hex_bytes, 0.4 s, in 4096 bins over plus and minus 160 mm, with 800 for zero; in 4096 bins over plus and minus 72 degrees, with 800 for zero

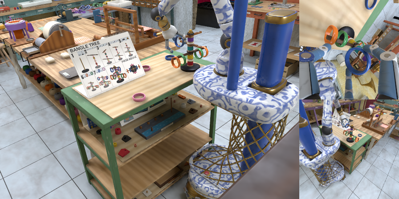R 132 498 1481, 44 81 39, 62 -59 52, 87, tips 0 -58 146, 43 23 147, -43 23 146. Base. Camera 1560, -4 51 86, 100 7 0

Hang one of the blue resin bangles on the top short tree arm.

7F08608627F88038007CA800800800800800800800800800800800800
